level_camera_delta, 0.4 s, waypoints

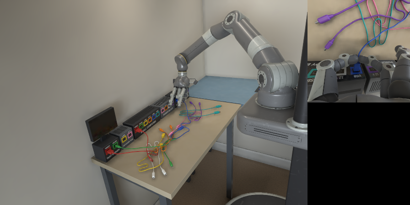R 111 609 1360, -11 98 -18, -51 -21 -83, 0, tips 0 -13 157, 30 108 169, 0 8 158, -30 107 170. Base. Camera 653, -5 40 92, 99 13 0

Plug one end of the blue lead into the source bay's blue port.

R508479496500500500525t500488501i500517488m500515502r500517487 B500500500
